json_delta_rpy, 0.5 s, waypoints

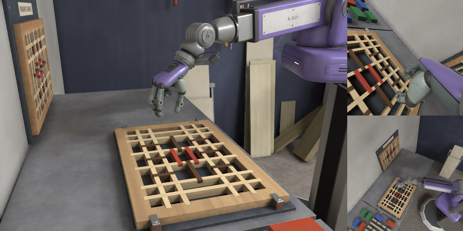R 574 348 929, 2 0 -100, 82 57 2, 43, tips 15 19 122, 23 77 123, 7 77 123, -8 31 74, -18 31 66. Base. Camera 519 1143 1202, 5 -94 -34, -100 -5 0

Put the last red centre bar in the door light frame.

{"arm": {"position": {"x": 14.0, "y": -39.4, "z": 14.0}, "rotation": {"roll": 0.2, "pitch": 1.2, "yaw": 8.9}, "grip": 0.53, "thumb": {"thumb_x": 0.0, "thumb_y": -3.0, "thumb_z": -0.1}, "index": {"index_x": -0.2, "index_y": 2.6, "index_z": -0.1}, "middle": {"middle_x": 0.0, "middle_y": 2.6, "middle_z": -0.1}, "ring": {"ring_x": -0.4, "ring_y": 0.3, "ring_z": 3.0}, "little": {"little_x": 0.3, "little_y": 1.1, "little_z": 3.6}}, "base": {"forward": -0.1, "left": 0.2, "turn_left": 0.0}}
